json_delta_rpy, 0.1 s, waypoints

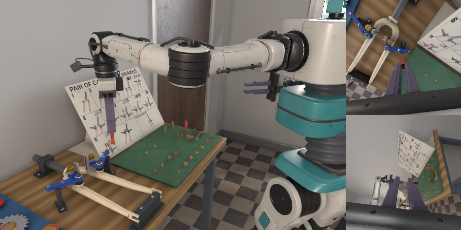R 390 51 198, 11 99 0, 0 0 -100, 22. L 215 675 171, 0 -1 -100, 99 -14 0, 9. Base. Camera -550 754 513, 87 -32 -37, -34 -94 1

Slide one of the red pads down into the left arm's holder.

{"right": {"position": {"x": 0.5, "y": 0.7, "z": 0.1}, "rotation": {"roll": -0.3, "pitch": -0.5, "yaw": -0.1}}, "left": {"position": {"x": -67.6, "y": 119.8, "z": 1.2}, "rotation": {"roll": 0.8, "pitch": 0.1, "yaw": 45.7}, "grip": 0.00}}
